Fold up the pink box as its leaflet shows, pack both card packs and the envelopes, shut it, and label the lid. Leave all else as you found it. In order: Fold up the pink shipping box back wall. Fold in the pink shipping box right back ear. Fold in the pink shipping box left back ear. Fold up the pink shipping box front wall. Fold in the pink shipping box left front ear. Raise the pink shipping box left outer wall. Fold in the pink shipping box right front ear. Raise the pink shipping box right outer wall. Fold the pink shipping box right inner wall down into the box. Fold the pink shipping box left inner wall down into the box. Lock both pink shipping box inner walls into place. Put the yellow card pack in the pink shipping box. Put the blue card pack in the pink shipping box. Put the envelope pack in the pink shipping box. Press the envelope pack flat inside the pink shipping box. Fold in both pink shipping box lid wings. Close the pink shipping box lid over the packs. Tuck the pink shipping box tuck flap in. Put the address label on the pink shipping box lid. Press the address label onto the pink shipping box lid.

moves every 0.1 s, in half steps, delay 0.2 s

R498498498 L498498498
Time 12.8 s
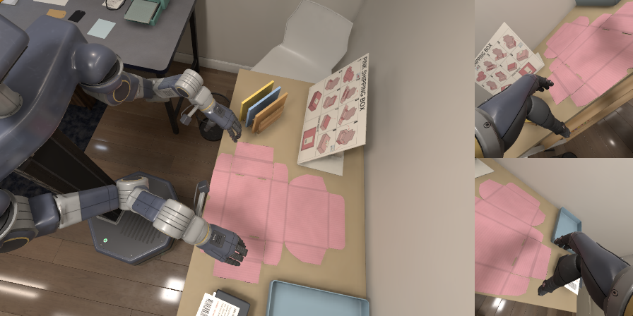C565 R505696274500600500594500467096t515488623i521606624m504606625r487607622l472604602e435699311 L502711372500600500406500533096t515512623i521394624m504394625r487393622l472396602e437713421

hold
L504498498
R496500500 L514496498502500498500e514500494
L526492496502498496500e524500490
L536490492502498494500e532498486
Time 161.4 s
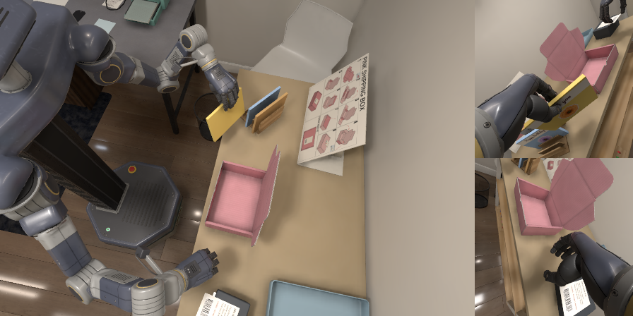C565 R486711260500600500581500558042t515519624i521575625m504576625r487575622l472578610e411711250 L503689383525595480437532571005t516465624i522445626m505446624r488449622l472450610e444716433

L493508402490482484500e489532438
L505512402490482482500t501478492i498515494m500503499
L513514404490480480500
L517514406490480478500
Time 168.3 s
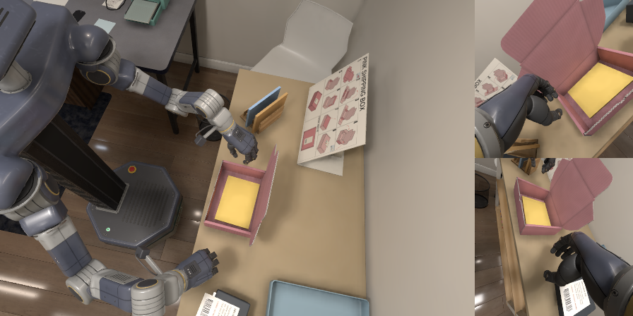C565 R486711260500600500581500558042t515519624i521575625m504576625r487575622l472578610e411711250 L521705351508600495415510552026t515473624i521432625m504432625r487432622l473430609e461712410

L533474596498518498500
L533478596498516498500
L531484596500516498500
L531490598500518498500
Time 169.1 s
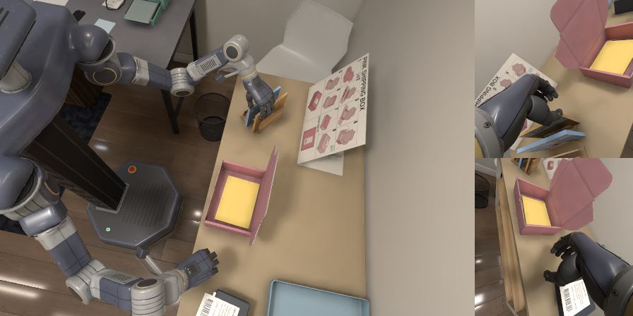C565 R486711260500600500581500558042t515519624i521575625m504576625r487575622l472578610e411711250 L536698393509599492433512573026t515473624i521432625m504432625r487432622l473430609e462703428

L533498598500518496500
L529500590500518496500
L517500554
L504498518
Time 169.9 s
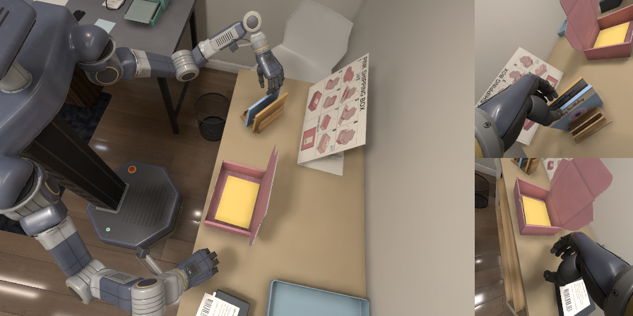C565 R486711260500600500581500558042t515519624i521575625m504576625r487575622l472578610e411711250 L544698416510599489445514582026t515473624i521432625m504432625r487432622l473430609e465693436

L498500498500502500500
hold
hold
L496498498
hold
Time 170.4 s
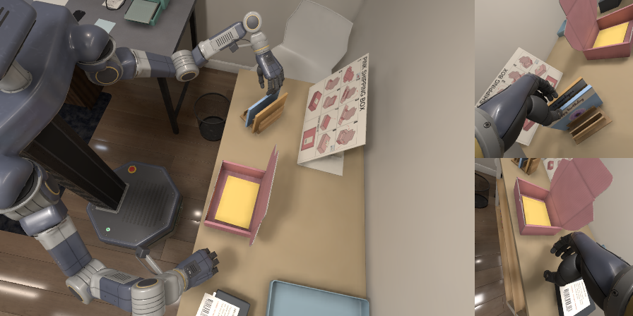C565 R486711260500600500581500558042t515519624i521575625m504576625r487575622l472578610e411711250 L545698416509599489445514583026t515473624i521432625m504432625r487432622l473430609e465693435

hold
L500524498
L500550496e486524498
L500554496
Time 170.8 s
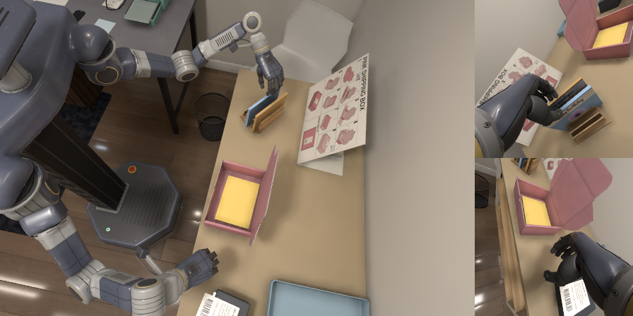C565 R486711260500600500581500558042t515519624i521575625m504576625r487575622l472578610e411711250 L544698416510599489445514583026t515473624i521432625m504432625r487432622l473430609e465694435

L500542498
L498538498
L498534498
L498520500
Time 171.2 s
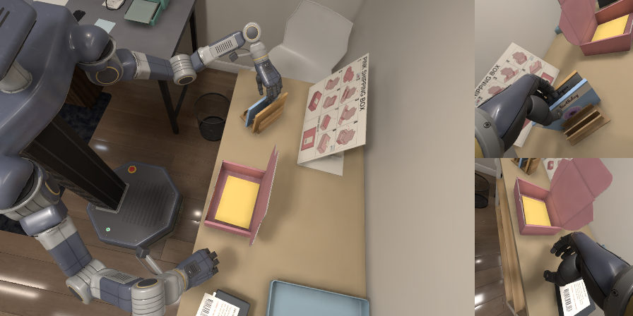C565 R486711260500600500581500558042t515519624i521575625m504576625r487575622l472578610e411711250 L545710415510599489446514583026t515473624i521432625m504432625r487432622l473430609e462699434

L498506500
Lm499500501
hold
Lt500495500i500504500m500503501r500504500l500504500
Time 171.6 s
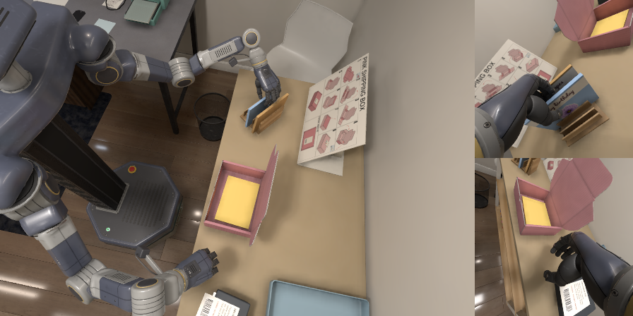C565 R486711260500600500581500558042t515519624i521575625m504576625r487575622l472578610e411711250 L545714415510599489445514583026t515473624i521432625m504433625r487432622l473430609e461700434

L500498498502500502500i500505500m500505500r500505500
L500498498504500504500t500495500i500505500m500506500r500505500l500505500
L500498496506500504500t500496500i500505500m500506500r500505500l500504500
L502498496506500504500t500496500i500505500m500506500r500505500l500504500
L502496496506500506500t500496500i500506500m500506500r500505500l500504500
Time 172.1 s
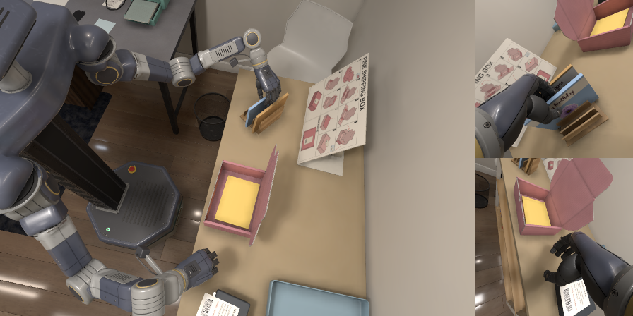C565 R486711260500600500581500558042t515519624i521575625m504576625r487575622l472578610e411711250 L545714415508599491445512583015t515468624i521438625m504439626r487438622l473435609e462699434

L500498496506500506500t500496500i500506500m500506500r500505500l500504500
Lt500500499i500501500m500506500r500505500l500504500
L498498500t501492497i500504498m500502498r500506500l500508500
Lt502483494i500508496m500503497
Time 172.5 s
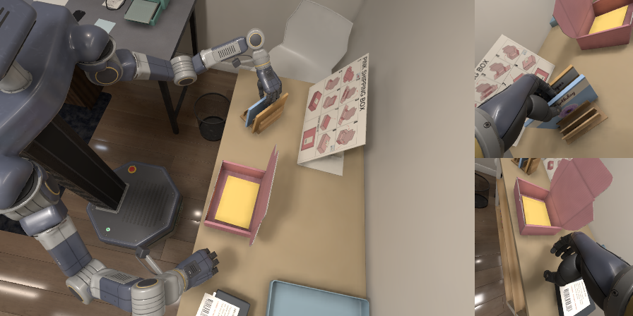C565 R486711260500600500581500558042t515519624i521575625m504576625r487575622l472578610e411711250 L546713414504600495445506583007t515466625i521443626m504445626r487444622l473440609e464697433

Lt502477492i500511496m501504497l500504500
Lm501505497r501504498
hold
Lt501480492i499512495m500506497
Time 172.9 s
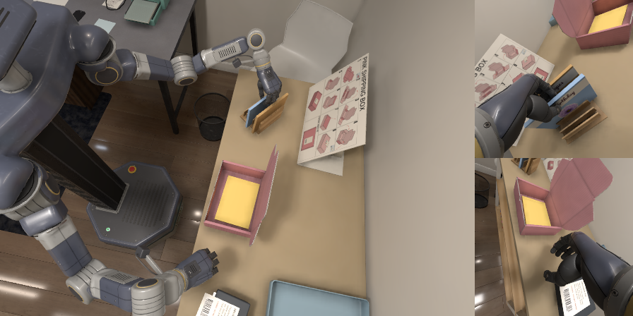C565 R486711260500600500581500558042t515519624i521575625m504576625r487575622l472578610e411711250 L546714414504600495445506583005t516464624i521443626m504445625r487447622l473447609e464697433

hold
hold
L498496498
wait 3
L498474500
L496448502
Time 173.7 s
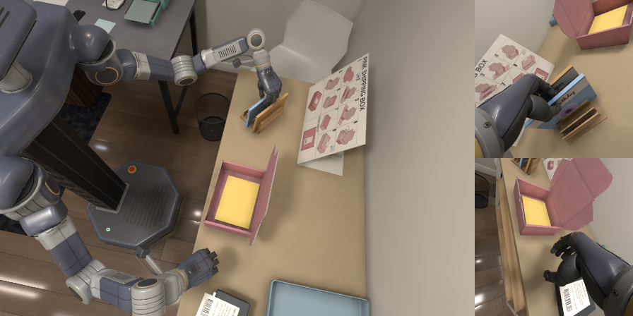C565 R486711260500600500581500558042t515519624i521575625m504576625r487575622l472578610e411711250 L546713414504600495445506583004t516464624i521443625m504445625r488448622l473447609e464697433

L496430502498500498500
L490424498498500496500
L460438479494500494500
L427460461490500492500
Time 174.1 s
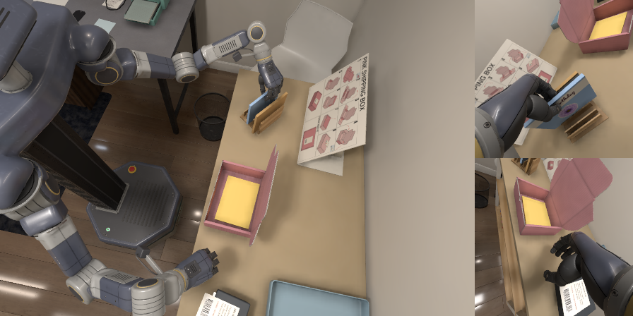C565 R486711260500600500581500558042t515519624i521575625m504576625r487575622l472578610e411711250 L545702414505600495445507583004t516464624i521443625m504445625r488448622l473447609e467692435

L411472453490500492500e462556499
L409470451490498492500
L413472445490498492500
L419478437488496492500
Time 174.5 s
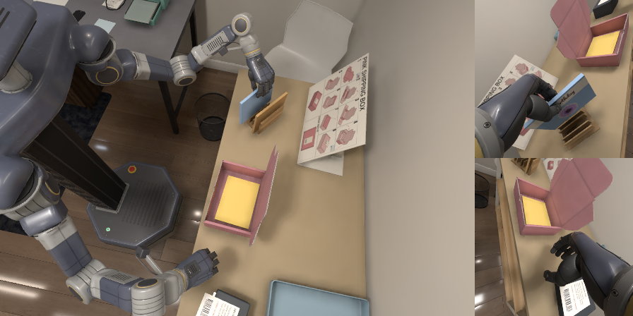C565 R486711260500600500581500558042t515519624i521575625m504576625r487575622l472578610e411711250 L531693406511599489446516582004t516463624i521443625m504445625r488448622l473447609e459702434

L431486425488490490500
L445492415490484490500
L455498407490482490500
L461500403490480490500
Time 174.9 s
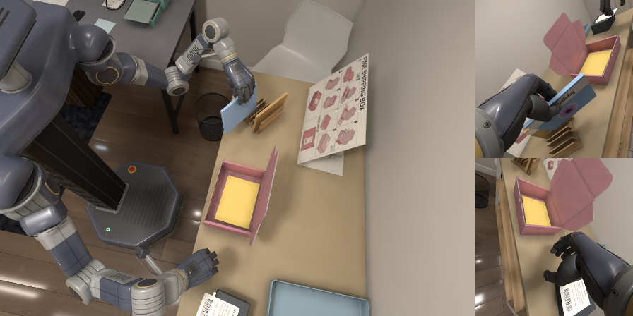C565 R486711260500600500581500558042t515519624i521575625m504576625r487575622l472578610e411711250 L515689391520596482442526577004t516463624i521443625m504445625r488448622l473447609e453713427

L469504402490478488500
L475508402490478484500
L485510400488478482500
L493512400488480480500
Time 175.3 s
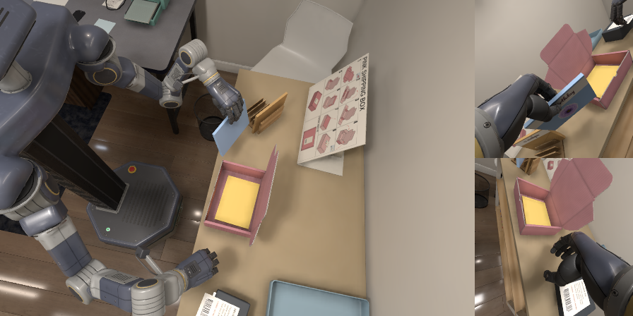C565 R486711260500600500581500558042t515519624i521575625m504576625r487575622l472578610e411711250 L508690369531593479433537565004t516463624i521443625m504445625r488448622l473447609e446721416

L499514400490480478500t500481492
L501516402490478478500
L501518402490478476500
L501518400490480476500
